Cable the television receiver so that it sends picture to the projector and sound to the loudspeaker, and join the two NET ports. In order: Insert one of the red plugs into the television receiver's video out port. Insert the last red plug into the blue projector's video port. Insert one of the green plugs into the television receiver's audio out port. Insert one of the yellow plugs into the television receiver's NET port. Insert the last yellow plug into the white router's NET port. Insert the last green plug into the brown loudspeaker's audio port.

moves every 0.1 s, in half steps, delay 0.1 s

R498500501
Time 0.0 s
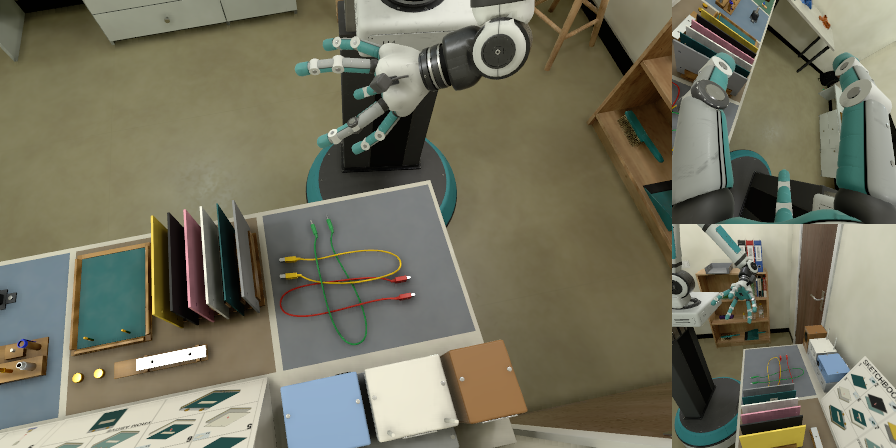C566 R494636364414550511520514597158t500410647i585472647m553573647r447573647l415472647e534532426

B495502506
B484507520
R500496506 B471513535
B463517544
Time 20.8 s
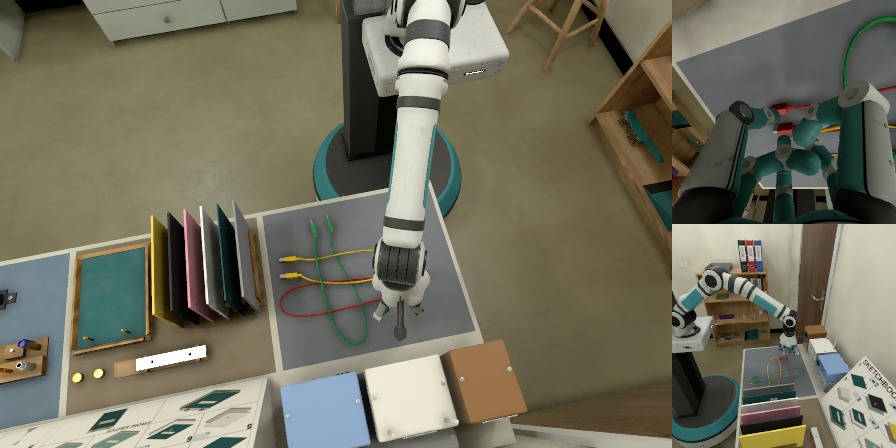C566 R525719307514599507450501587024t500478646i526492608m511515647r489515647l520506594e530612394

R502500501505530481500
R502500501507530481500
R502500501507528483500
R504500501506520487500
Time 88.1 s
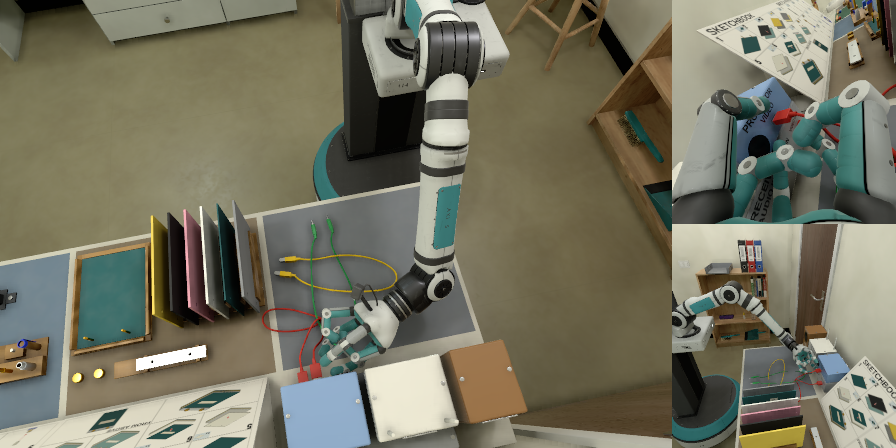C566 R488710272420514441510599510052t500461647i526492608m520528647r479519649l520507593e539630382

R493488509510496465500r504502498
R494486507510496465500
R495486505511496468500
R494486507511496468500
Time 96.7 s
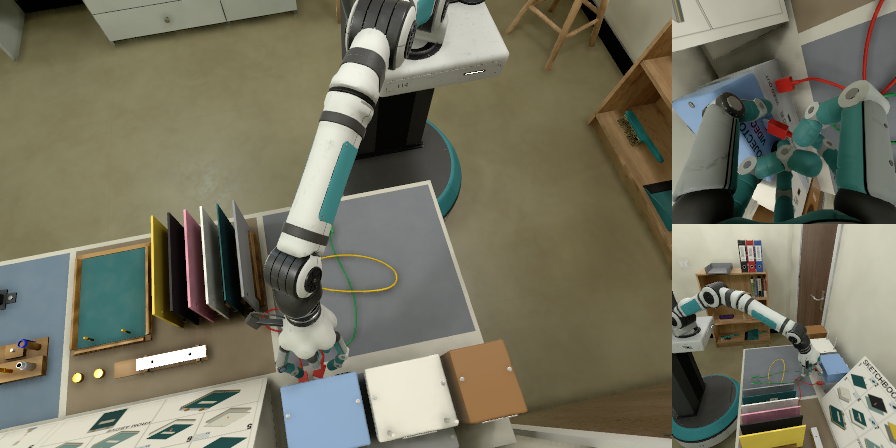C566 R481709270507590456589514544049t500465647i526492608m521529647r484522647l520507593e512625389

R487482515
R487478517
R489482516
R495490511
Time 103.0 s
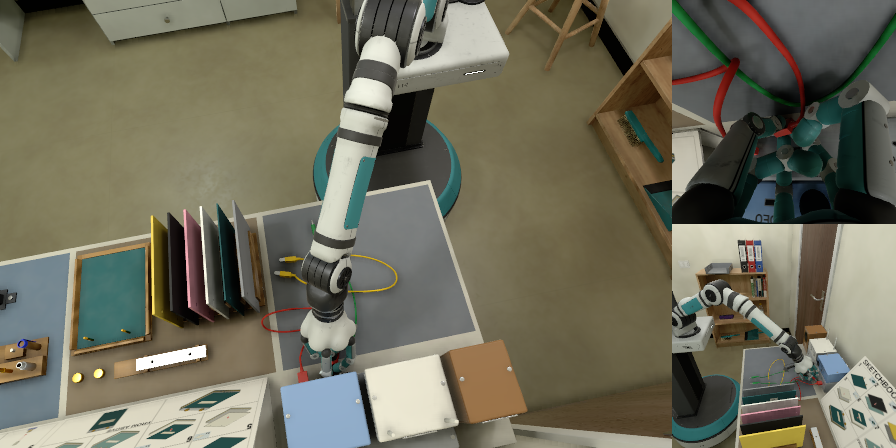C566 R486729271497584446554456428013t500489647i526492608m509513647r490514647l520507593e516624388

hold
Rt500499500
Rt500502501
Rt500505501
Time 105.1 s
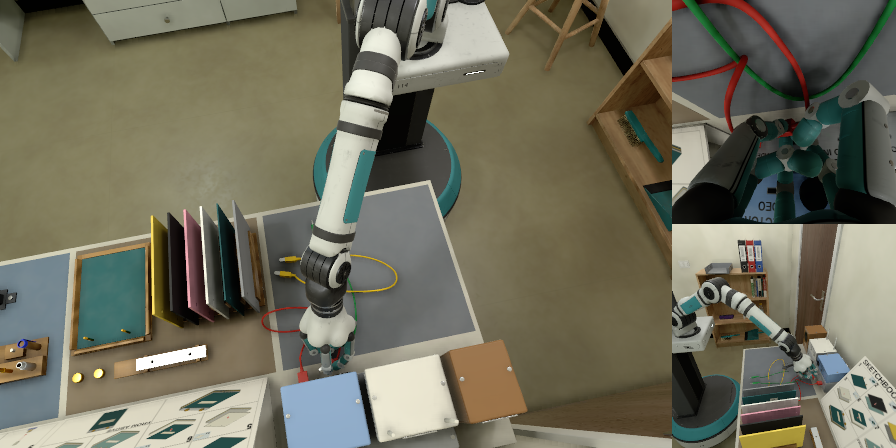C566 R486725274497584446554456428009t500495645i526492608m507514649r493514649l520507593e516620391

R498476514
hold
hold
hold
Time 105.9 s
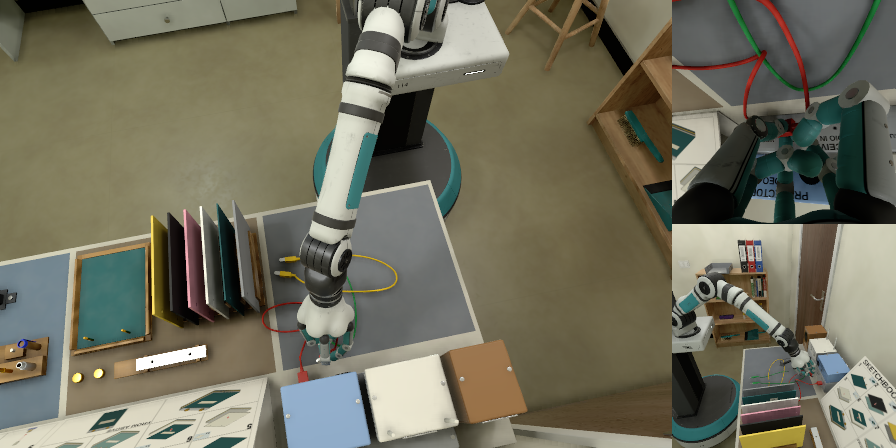C566 R485720277492586449560463429009t500495645i526492608m507514649r493514649l520507593e518616393

R501490502512488532500
R499490502512488532500
R500492500512486532500
R499492502512486532500
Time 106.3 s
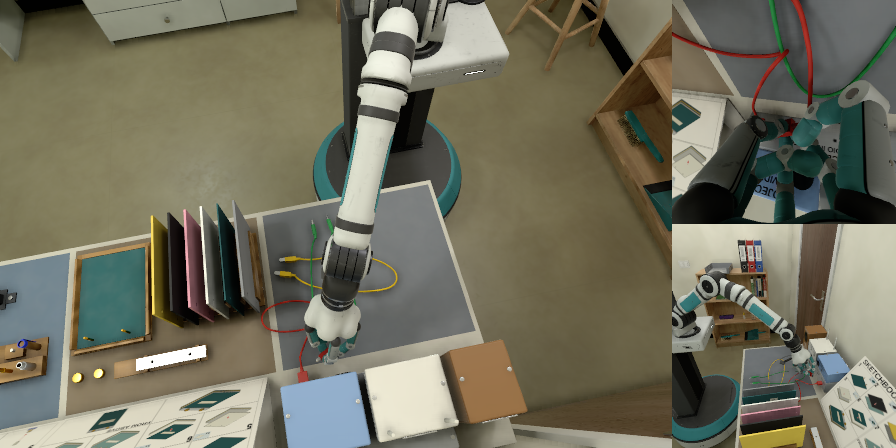C566 R485719277479586454572482433009t500495645i526492608m507514649r493514649l520507593e521616393

R499492502510486532500
R499492502510486532500
R501494502512486532500
R499494502512488532500
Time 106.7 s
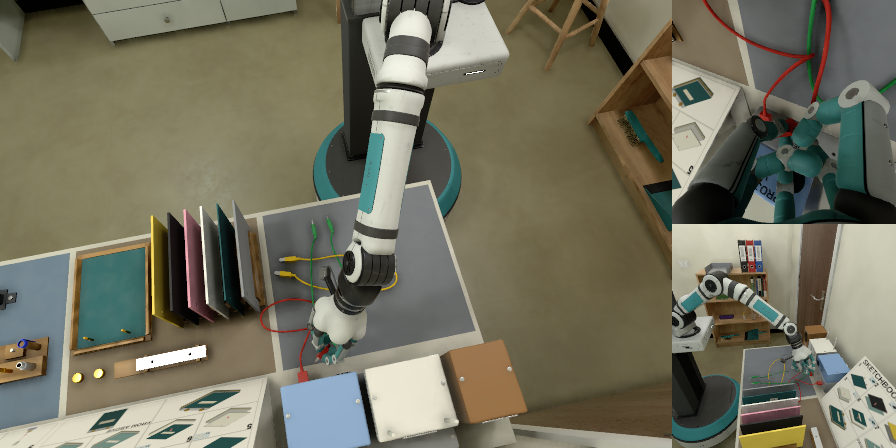C566 R484717277463583458580506441009t500495645i526492608m507514649r493514649l520507593e526616391

R499494502512488532500
R499492502512486532500
R499492504512486532500
R499492504510486532500
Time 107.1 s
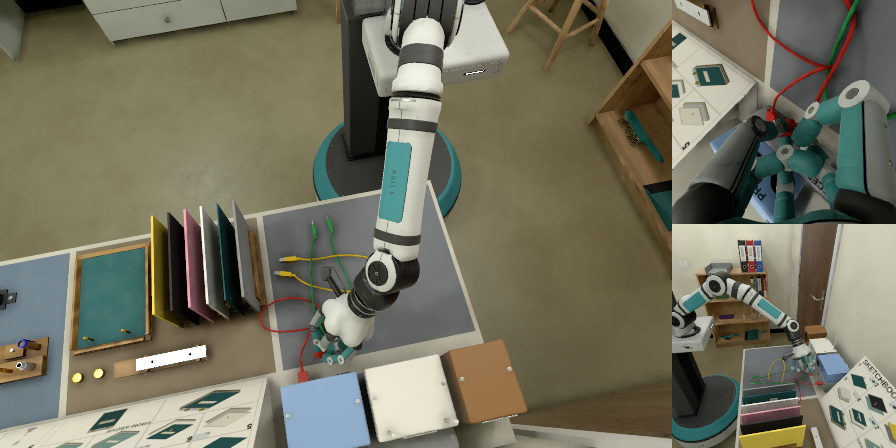C566 R483716277446574461581534452009t500495645i526492608m507514649r493514649l520507593e530618389

R499494502510488532500
R499494502512488532500
R499494502512486532500
R499494504512486532500
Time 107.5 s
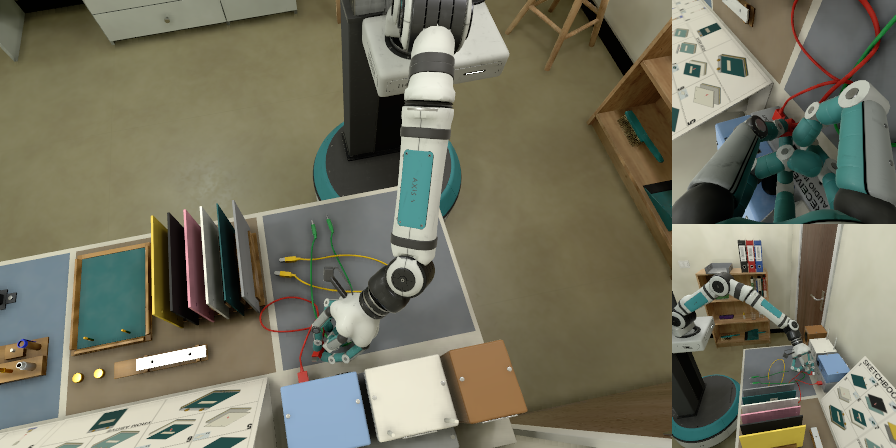C566 R483714278433563460574557464009t500495645i526492608m507514649r492514649l520507593e533620388

R499494504510486532500
R499494504510486532500
R499496504512488532500
R497496503512488532500
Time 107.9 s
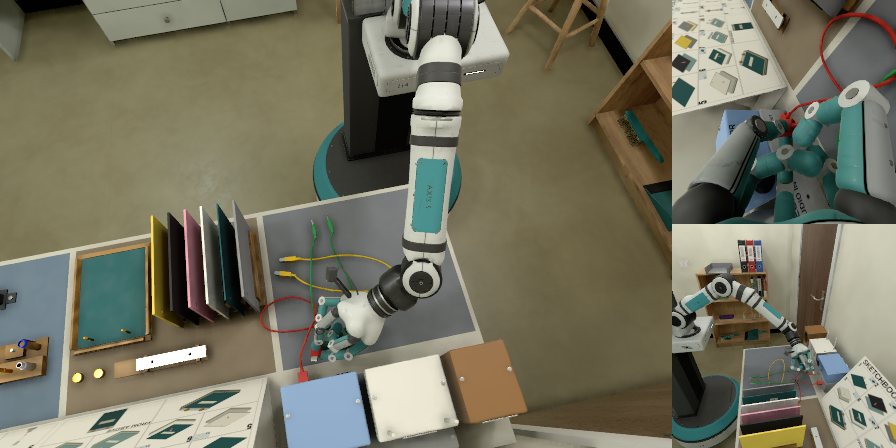C566 R482713278425550458563574476009t500495645i526492608m507514649r492514649l520507593e535621387

R497496503512486532500
R497492503510486532500
R499494504510486532500
R499496504512486532500
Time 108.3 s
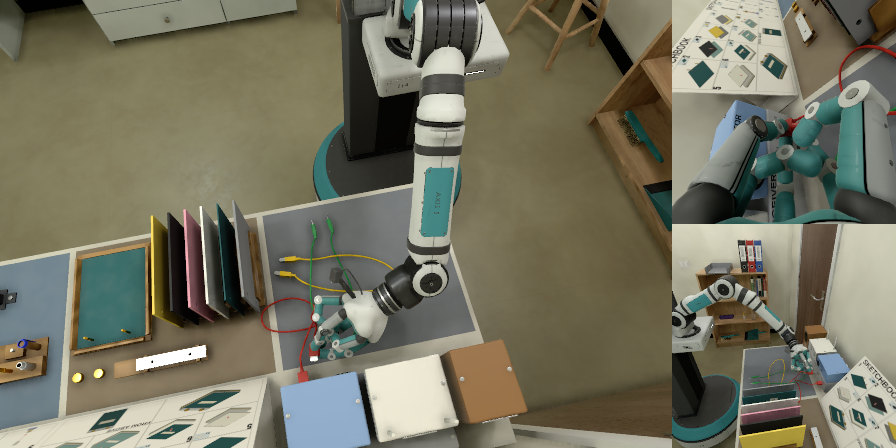C566 R482712278418533453542590490009t500495645i526492608m507514649r492514649l520507593e537624384

R497496503512488532500
R496494501510488530500
R498494493509488527500
R501494482508490523500
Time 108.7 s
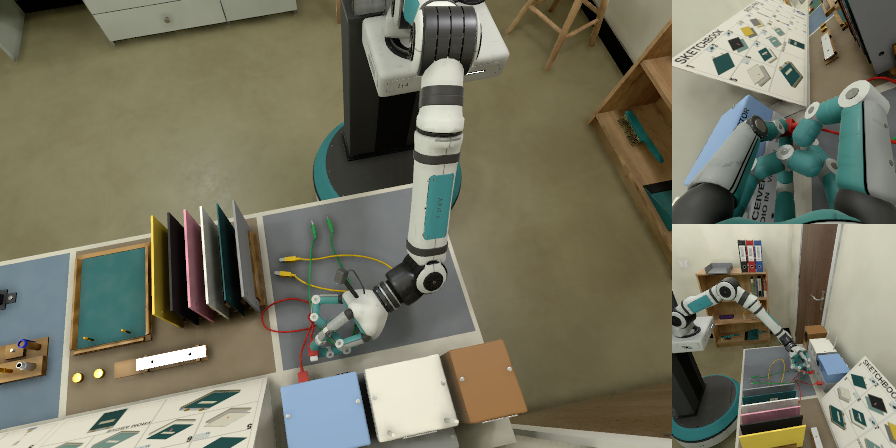C566 R481710278417518447520598502009t500495645i526492608m507514649r492514649l520507593e536627383

R504496470505494514500
R505498466
R503498480
hold
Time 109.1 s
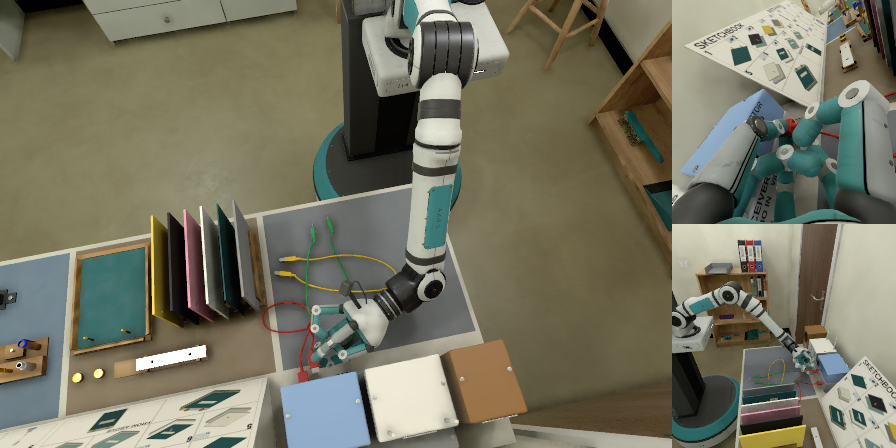C566 R482710271418512444511599505009t500495645i526492608m507514649r492514649l520507593e537632380

hold
R501496496501498502500
R501496490501496502500
R498496493
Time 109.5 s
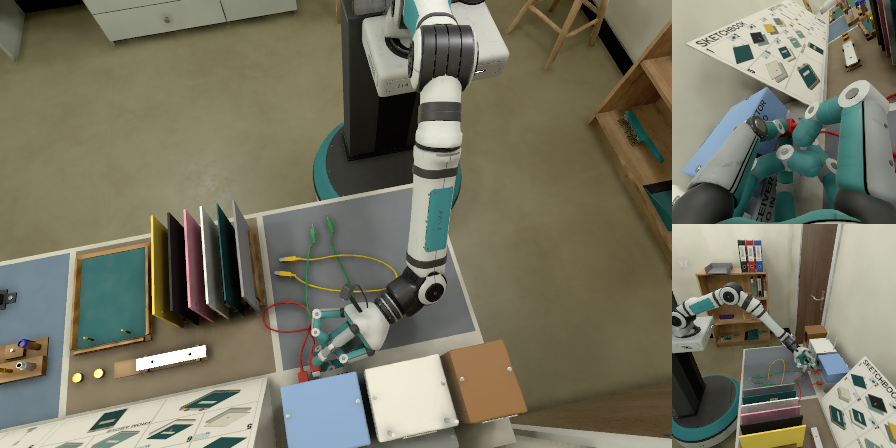C566 R483710270418511443510599506009t500495645i526492608m507514649r492514649l520507593e537633380

R497496497
R499496498
R501496498
R502496499
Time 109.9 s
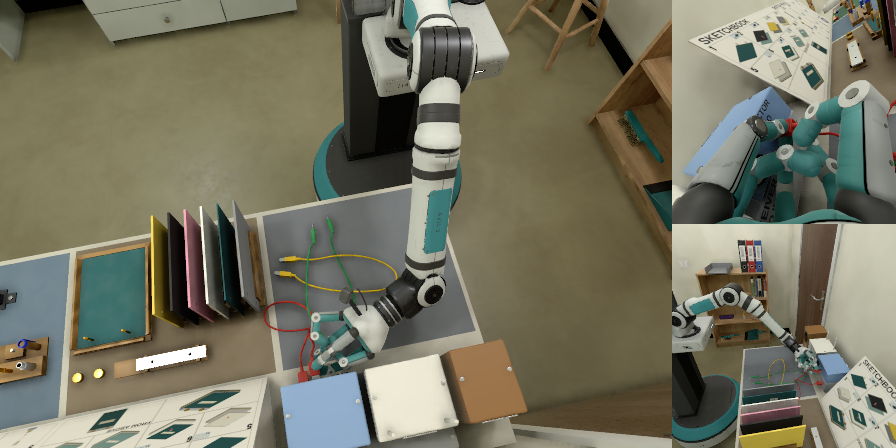C566 R482709269419511443510599506009t500495645i526492608m508514649r493514649l520507593e536633380

R504498499
R504500499
R502502499
hold
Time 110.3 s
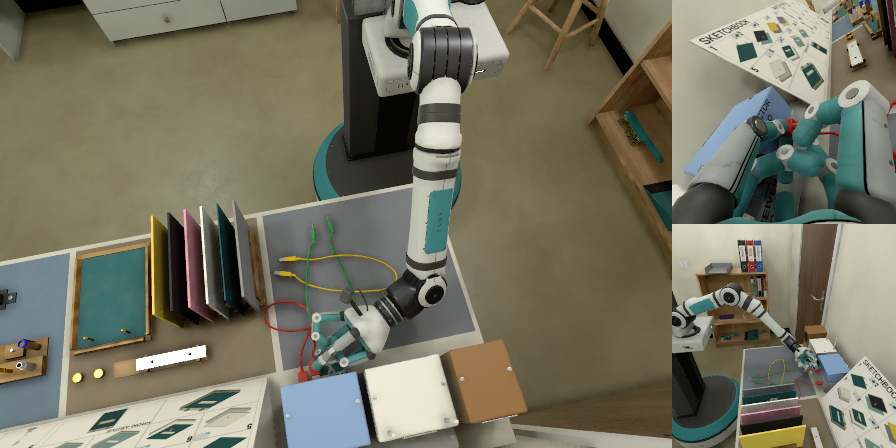C566 R483710269419511443510599506009t500495645i526492608m508514649r493515649l520507593e537633380

R498500499501498498500
R498498499502498494500
R499494498503500490500
R501496498501500498500
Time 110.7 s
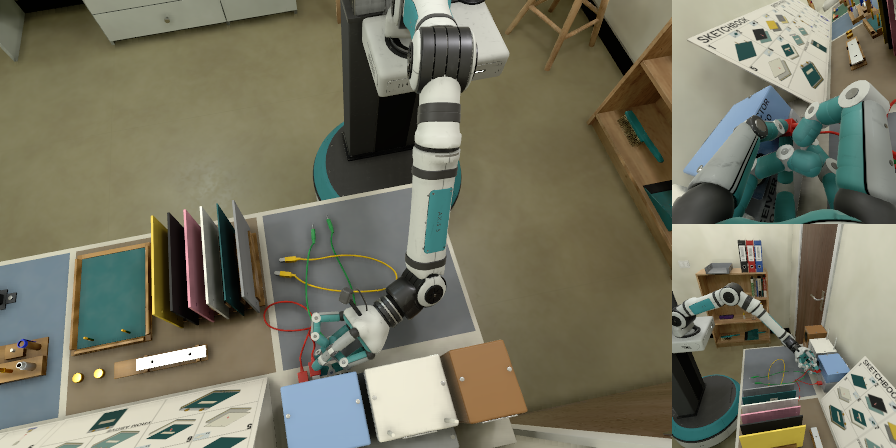C566 R482710269419514443512599507009t500495645i526492608m508514649r493514649l520507593e536632381

R501498498498498508500
R503500497497498512500
R503498497497500512500
R501498496499500502500
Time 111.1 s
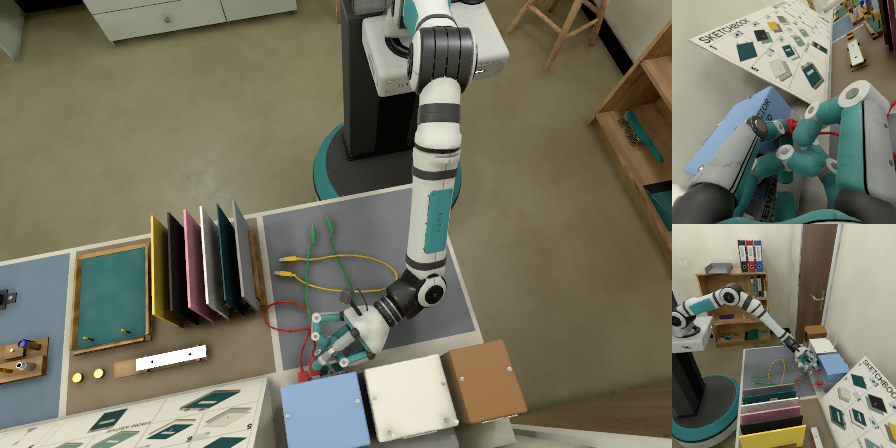C566 R483710269419509443508600506009t500495645i526492608m508514649r493515649l520507593e537635379

R501496496502498494500
R501496496502498494500
hold
hold
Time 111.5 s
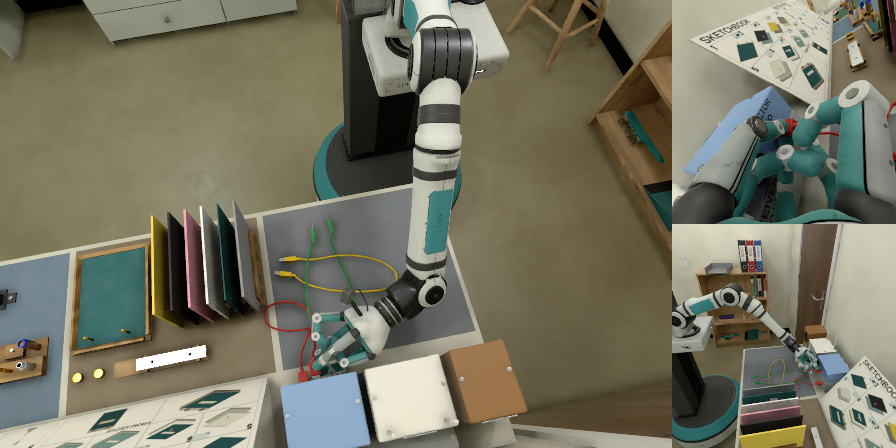C566 R482710269419512443510599507009t500495645i526492608m508514649r493515649l520507593e537634380

R500496494501498490500
R500494494503498480500
R502494494502498486500
R500496492
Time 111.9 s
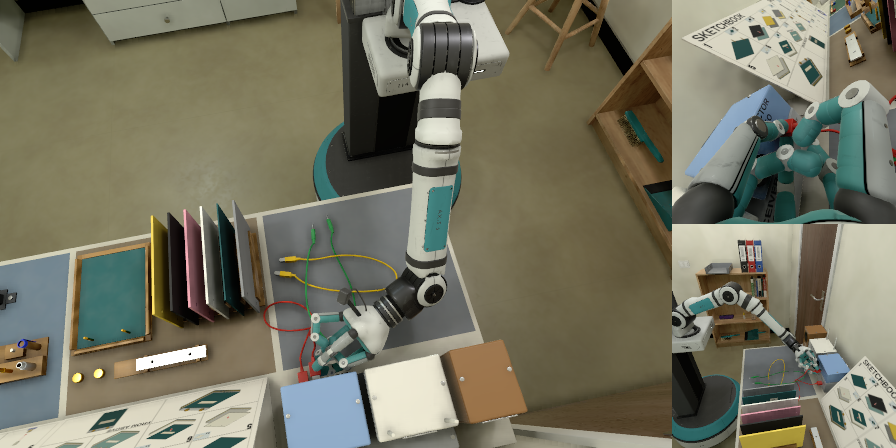C566 R482709269420519443518598508009t500495645i526492608m508515649r494515649l520507593e536630381

R503500490498500508500
R503500490497498520500
R503502490496498524500
R503502488496498522500
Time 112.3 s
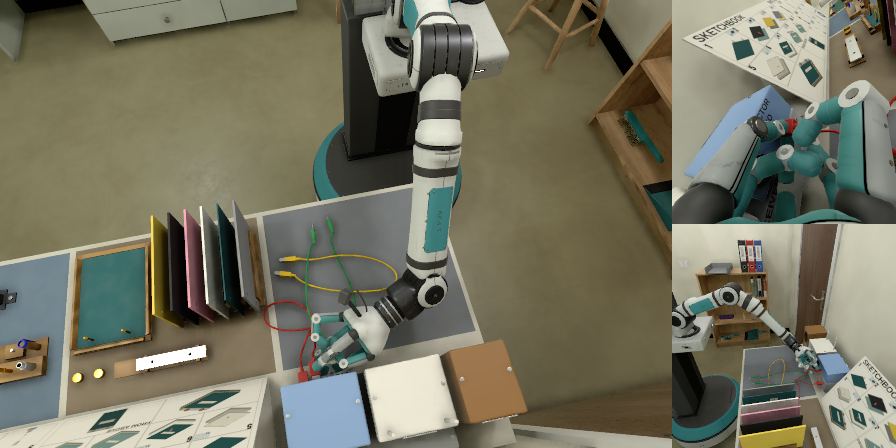C566 R482710269419511443509599506009t500496644i526492608m509515649r494516649l520507593e537635379

R503500488496498513500
hold
R502494492500498492500
R500492492503498482500
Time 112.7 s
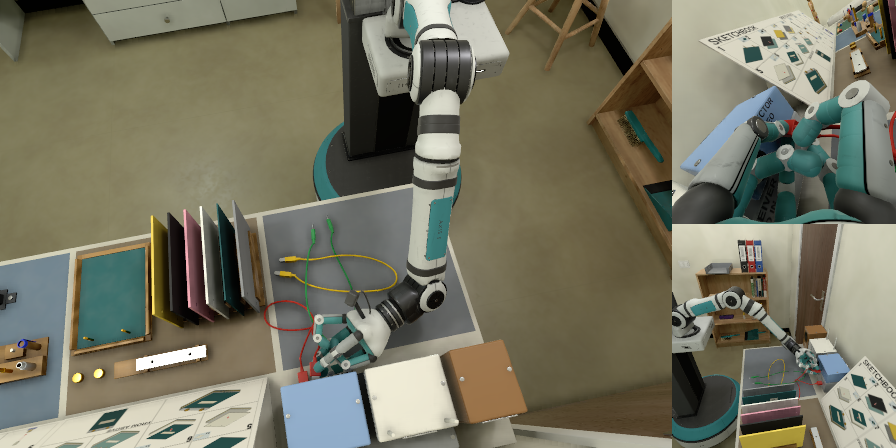C566 R483710268418504443501600505009t500496644i526492608m508515649r494516649l520507593e537638378

R500492494502498486500
hold
hold
R496496505
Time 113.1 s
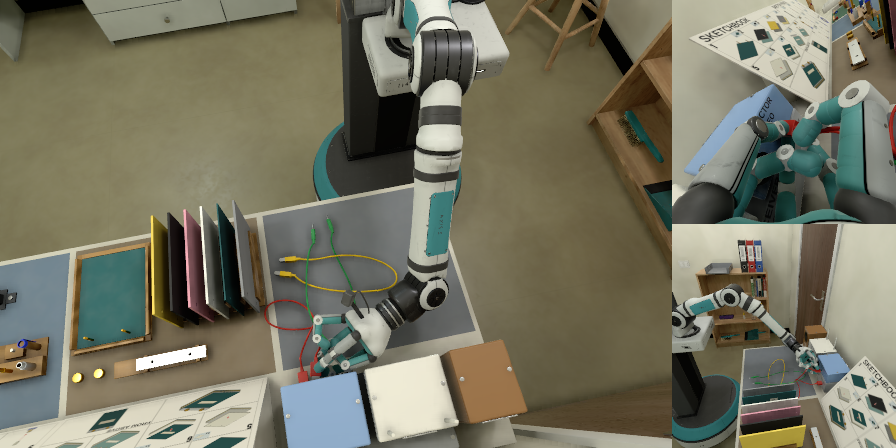C566 R483710268418512443510599506009t500497644i526492608m508515649r495516649l520507593e537634379

R496496515
R496498515500498500500
hold
hold
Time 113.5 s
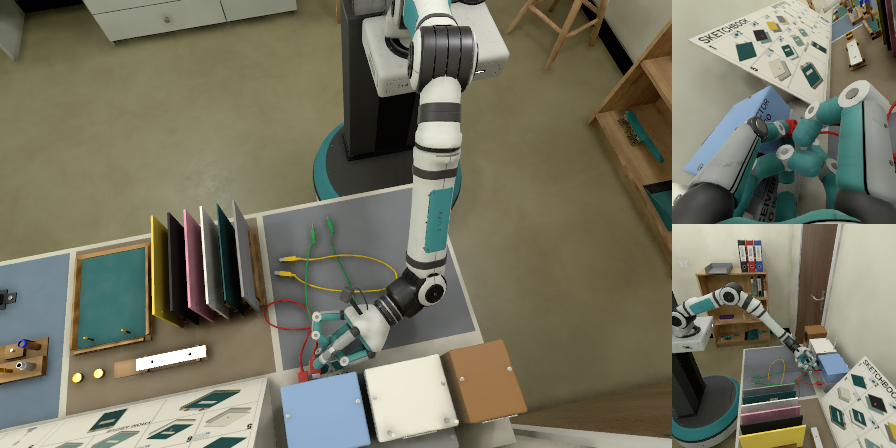C566 R482710270419512442510599506009t500496644i526492608m508515649r494516649l520507593e537632380

hold
R499496502502498492500
R498494501502496484500
R498494501503494480500
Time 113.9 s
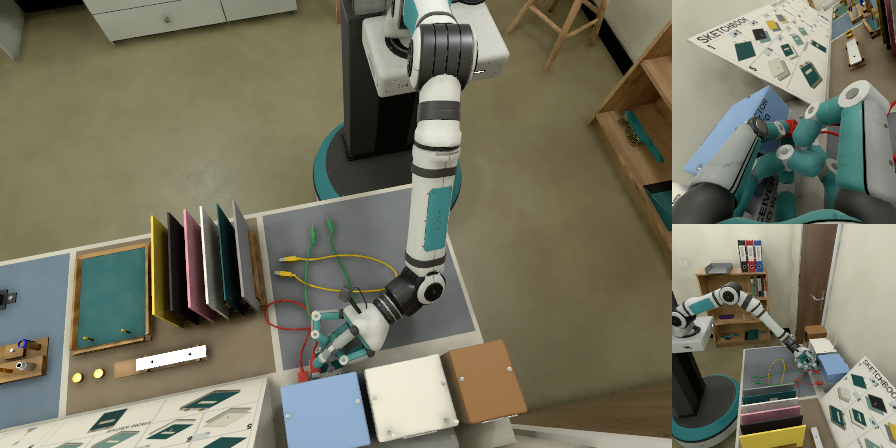C566 R482709270420515442514599507009t500496644i526492608m508515649r494516649l520507593e536629382

R498496501503494480500
R498496501503494482500
R498494501502494484500
R499496502501496488500
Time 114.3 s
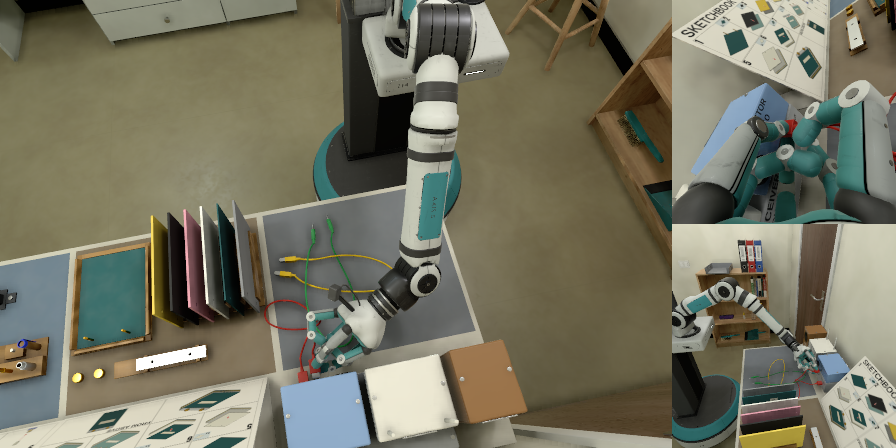C566 R482709270426528439527596511009t500496644i526492608m508515649r494516649l520507593e534624385

R499496502
hold
hold
R498498499501500502500
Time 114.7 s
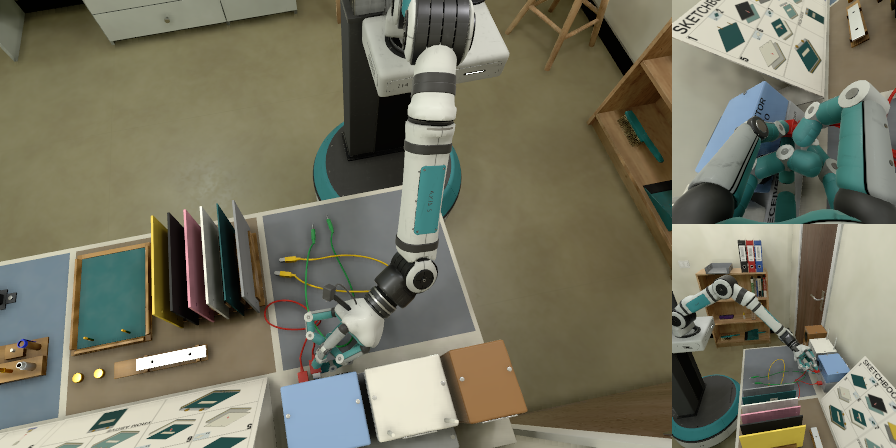C566 R482709270428531438531595511009t500496644i526492608m508515649r494516649l520507593e534623386

R499500498501498504500
R499500498
R499498498
R499496498
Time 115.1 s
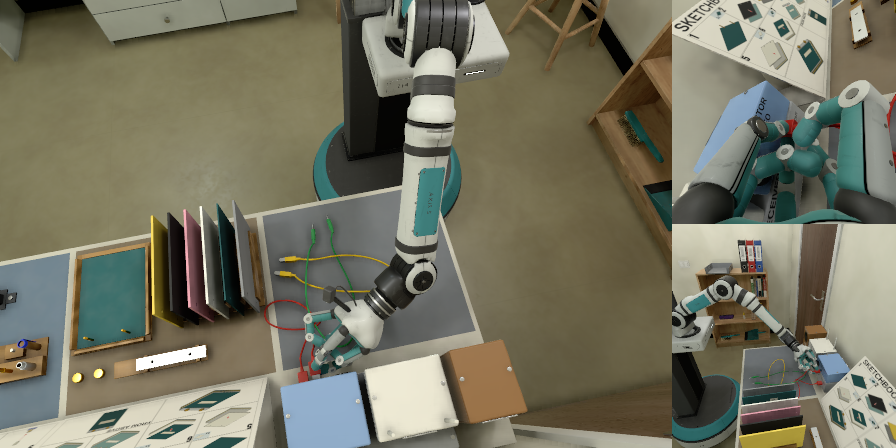C566 R482709269428530437529595512009t500496644i526492608m508515649r494516649l520507593e534624385

R501496498
R502496501
R504498501
R502500501
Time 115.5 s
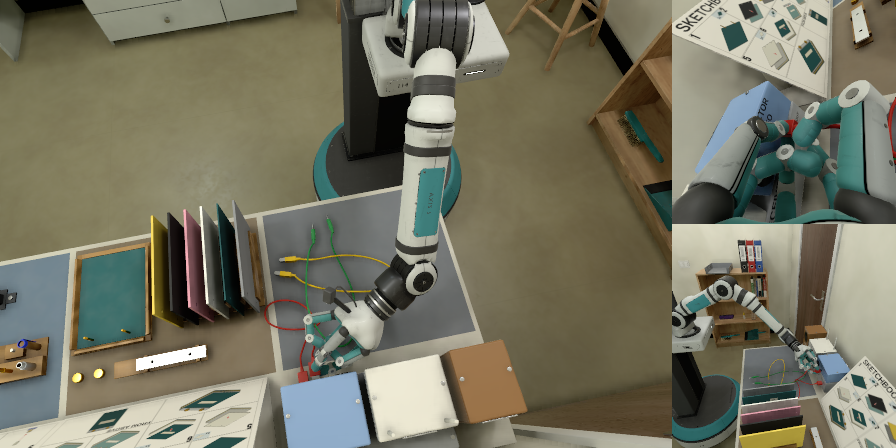C566 R482709269428530437529595512009t500496644i526492608m508515649r494516649l520507593e534624385

R500502500
hold
R498500499
R496498499500500494500
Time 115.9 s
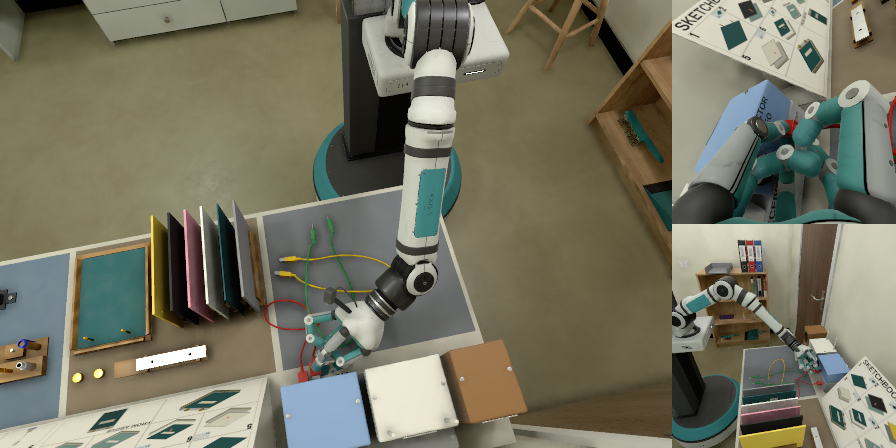C566 R482710269428530438529595512009t500496644i526492608m508515649r494516649l520507593e534624385

R496496499501500490500
R498494499501498498500
R502496501498498508500
R504498499497500512500
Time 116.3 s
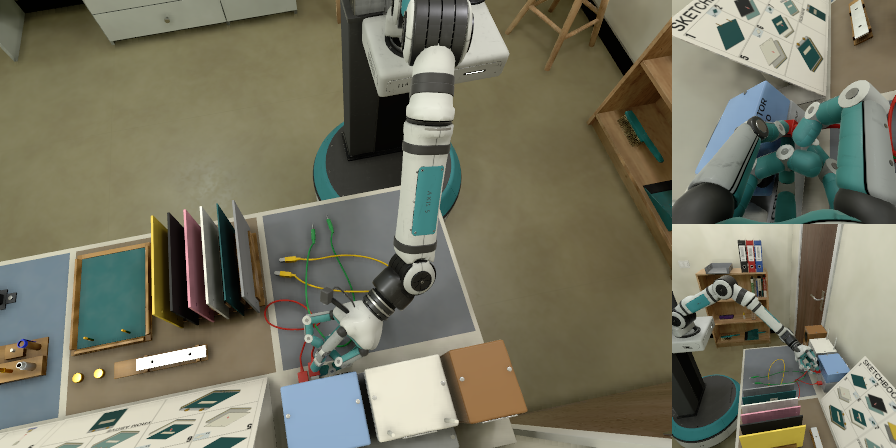C566 R482709269428530437530595512009t500496644i526492608m508515649r494516649l520507593e534624385

R504500499499500512500
R502498499499500504500
R501496498500500494500
R499496498500498492500
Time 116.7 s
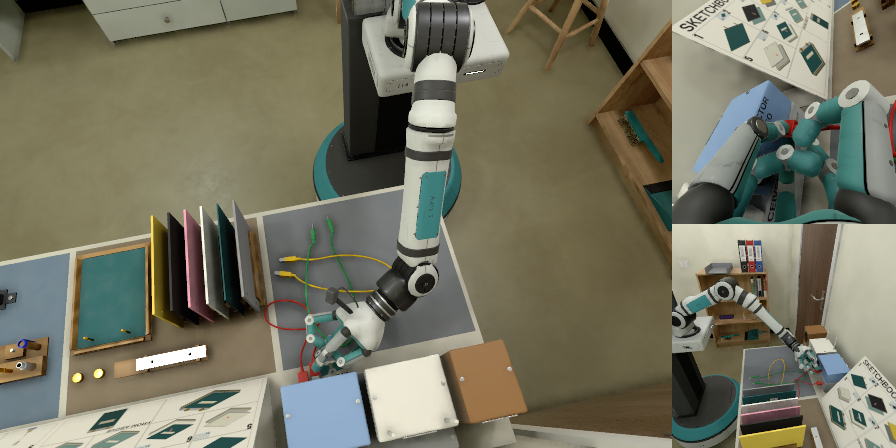C566 R482709268427528438527596511009t500496644i526492608m508515649r494516649l520507593e534625384

hold
hold
hold
R500498500499498502500
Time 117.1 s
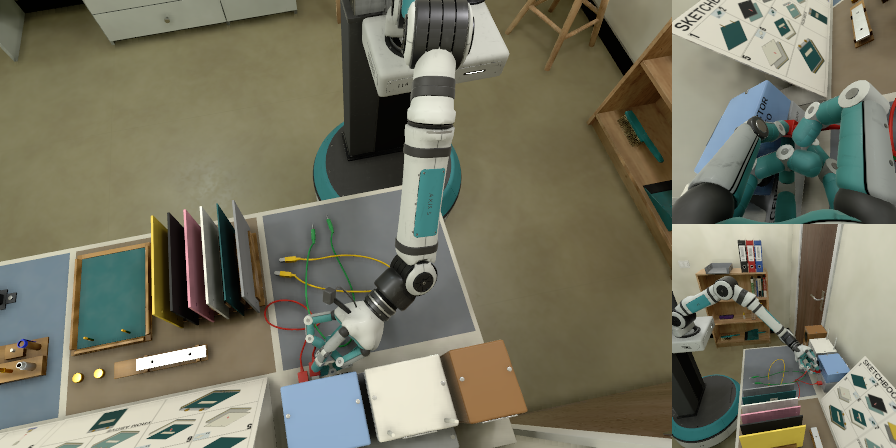C566 R482709268428530437529595512009t500497644i526492608m508515649r494516649l520507593e534624385

R501496502499498504500
R501496502499498502500
R502496501501498498500
hold
